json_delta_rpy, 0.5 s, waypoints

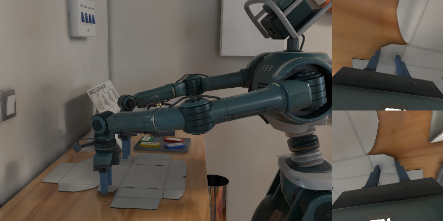R 605 -168 27, 1 9 -100, -4 -100 -9, 43. L 619 153 28, 1 -9 -100, -4 -100 9, 43. Base. Camera 387 1220 480, 4 -98 -19, -100 -5 1

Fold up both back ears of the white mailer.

{"right": {"position": {"x": -0.3, "y": 4.0, "z": 20.0}, "rotation": {"roll": 0.5, "pitch": 0.0, "yaw": 0.1}, "grip": 0.38}, "left": {"position": {"x": -1.0, "y": -3.9, "z": 20.0}, "rotation": {"roll": -0.5, "pitch": 0.0, "yaw": -0.1}, "grip": 0.38}, "base": {"forward": -0.1, "left": -0.2, "turn_left": 0.0}}
